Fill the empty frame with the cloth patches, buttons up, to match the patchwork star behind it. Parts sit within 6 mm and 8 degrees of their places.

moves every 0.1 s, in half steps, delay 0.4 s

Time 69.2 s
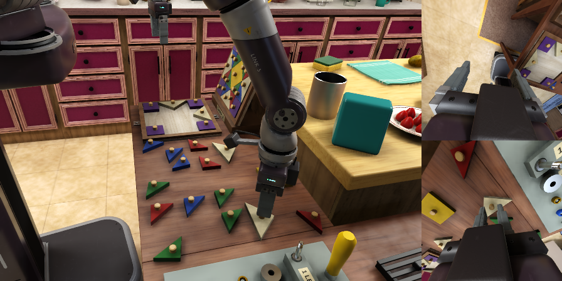C534 R536618361500600500474500403026e494507369 L456583533500600500543500410094e423470506

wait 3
R496512501
R496526501
R496528501
R498520500
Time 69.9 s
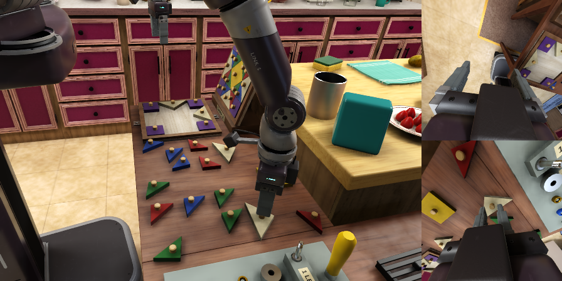C534 R536618361500600500474500403026e494506369 L456583533500600500543500410094e423470506

R498510500
hold
R498498500
hold
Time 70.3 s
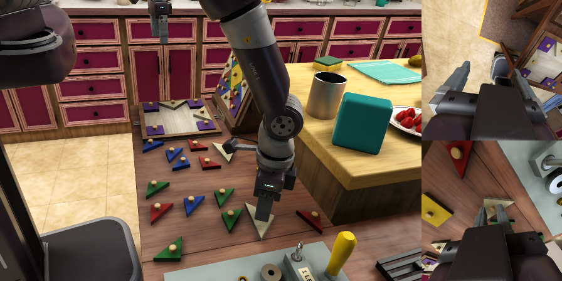C534 R535622362500600500474500403026e494510369 L456583533501600500543500410094e423470506

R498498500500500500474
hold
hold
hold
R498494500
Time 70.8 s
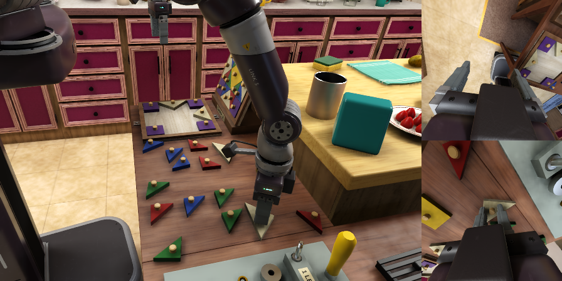C534 R535624362500600500474500403026e494512369 L456583533501600500543500410094e423470506

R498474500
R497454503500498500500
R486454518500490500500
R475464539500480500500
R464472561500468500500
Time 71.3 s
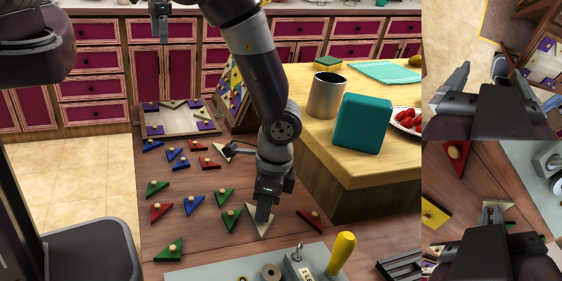C534 R535624362500600500474500403012e494511369 L456583533500600500543500410094e423470506

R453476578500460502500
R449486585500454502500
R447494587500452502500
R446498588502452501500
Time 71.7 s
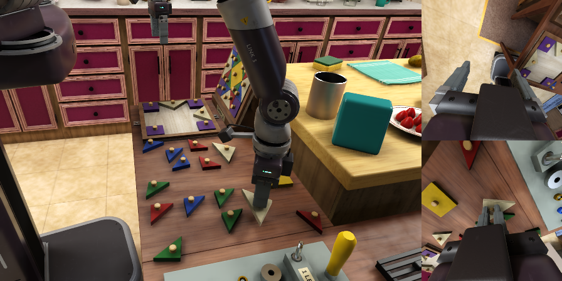C534 R533615366501600500482500402013e493502372 L456583533500600500543500410094e423470506

R444500588502452500500
R446500588502452500500
R446498588500452502500
R446498588500452502500
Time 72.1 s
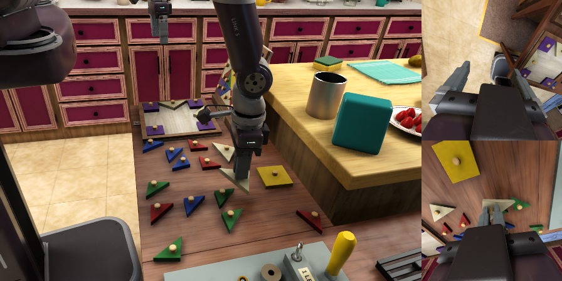C534 R522612384500600499515499401012e490494384 L456583533500600500543500410094e424470506

R446500588502452500500
R446500588502452500500
R446500588500454502500
R446500588500452502500
